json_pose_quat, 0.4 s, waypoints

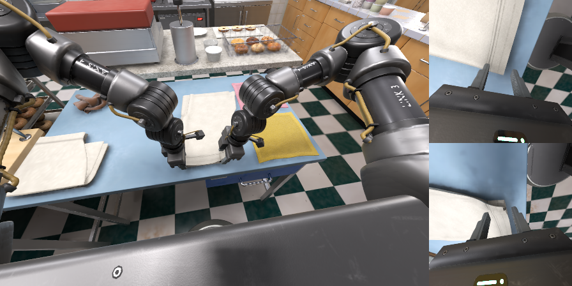R 405 -87 888, 10 28 -96, -99 0 -11, 47. L 405 69 888, 10 -5 -99, -99 1 -10, 47. Base. Head -9 54. Camera 122 -11 1376, 58 -9 -81, -15 -99 0
{"right": {"position": [0.405, -0.087, 0.888], "rotation": [0.136, -0.703, 0.695, 0.061], "gripper": 0.047}, "left": {"position": [0.405, 0.069, 0.888], "rotation": [0.019, -0.703, 0.709, -0.052], "gripper": 0.047}, "base": [0.000, 0.000, 0.000], "head": [-0.149, 0.948]}

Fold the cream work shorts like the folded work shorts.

{"right": {"position": [0.413, -0.080, 0.866], "rotation": [0.140, -0.704, 0.694, 0.054], "gripper": 0.044}, "left": {"position": [0.410, 0.073, 0.864], "rotation": [0.023, -0.706, 0.706, -0.062], "gripper": 0.044}, "head": [-0.147, 0.948]}
